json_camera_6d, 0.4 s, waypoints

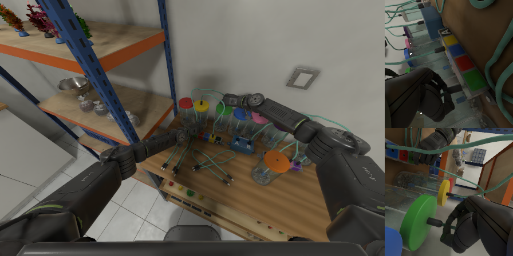R 188 -150 738, -2 -27 96, -100 -6 -4, 0, tips 15 31 92, 16 44 93, 6 38 52, -9 36 47, -19 35 43. L 23 -8 819, 2 -35 94, -100 0 3, 0, tips 14 -40 87, 15 -53 88, 6 -38 53, -9 -36 47, -18 -35 42. Base. Head 0 49. Camera 672, 0 -66 -75
{"right": {"position": [0.188, -0.150, 0.738], "rotation": [-0.068, 0.961, 0.266, -0.997, -0.060, -0.039], "gripper": 0.000, "thumb": [0.015, 0.031, 0.092], "index": [0.016, 0.044, 0.093], "middle": [0.006, 0.038, 0.052], "ring": [-0.009, 0.036, 0.047], "little": [-0.019, 0.035, 0.043]}, "left": {"position": [0.023, -0.008, 0.819], "rotation": [0.014, 0.937, 0.349, -1.000, 0.005, 0.028], "gripper": 0.000, "thumb": [0.014, -0.040, 0.087], "index": [0.015, -0.053, 0.088], "middle": [0.006, -0.038, 0.053], "ring": [-0.009, -0.036, 0.047], "little": [-0.018, -0.035, 0.042]}, "base": [0.000, 0.000, 0.000], "head": [-0.001, 0.849]}

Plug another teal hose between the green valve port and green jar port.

{"right": {"position": [0.188, -0.152, 0.740], "rotation": [-0.070, 0.962, 0.263, -0.997, -0.061, -0.040], "gripper": 0.000, "thumb": [0.019, 0.056, 0.072], "index": [0.022, 0.021, 0.072], "middle": [0.005, 0.038, 0.052], "ring": [-0.009, 0.036, 0.047], "little": [-0.019, 0.035, 0.043]}, "left": {"position": [0.017, 0.006, 0.831], "rotation": [0.000, 0.940, 0.340, -1.000, -0.004, 0.012], "gripper": 0.000, "thumb": [0.020, -0.060, 0.069], "index": [0.021, -0.026, 0.073], "middle": [0.006, -0.038, 0.053], "ring": [-0.009, -0.036, 0.047], "little": [-0.018, -0.035, 0.043]}, "base": [0.000, 0.000, 0.000], "head": [0.001, 0.848]}
